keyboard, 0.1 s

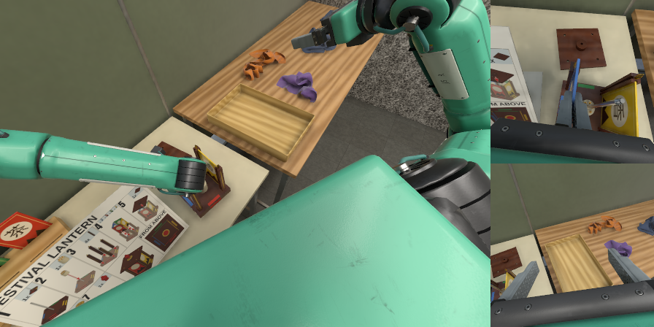R 160 207 482, -40 53 75, 79 -22 57, 110. L -221 571 314, -44 79 43, 70 0 72, 3. Base. Camera 801, 0 84 54, 100 0 0

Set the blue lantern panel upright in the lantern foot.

L> f12 x3
